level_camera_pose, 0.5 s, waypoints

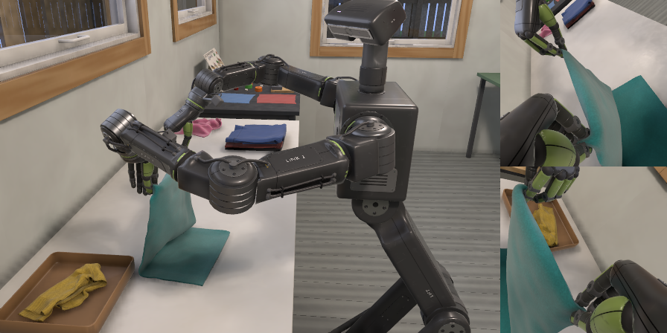R -208 460 1240, -2 100 4, -88 0 -47, 0, tips 18 42 125, 22 55 127, 2 46 125, -13 47 122, -28 49 109. L -253 480 1018, 1 100 -1, -8 -1 -100, 0, tips 13 -48 122, 22 -51 126, 3 -45 125, -13 -47 122, -28 -49 109. Base. Camera 1534, 0 38 93, 100 0 0
R448615560498600504412500453000t500500500i500500500m500500500r500500500l500500500 L437620505501600499492499400000t500500500i500500500m500500500r500500500l500500500 B500500500

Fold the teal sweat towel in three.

R456620554497600504412499452000t502535480i497475489m503491495r500501500l500501500 L443626499498600500493500400001t506470482i497522489m503508495
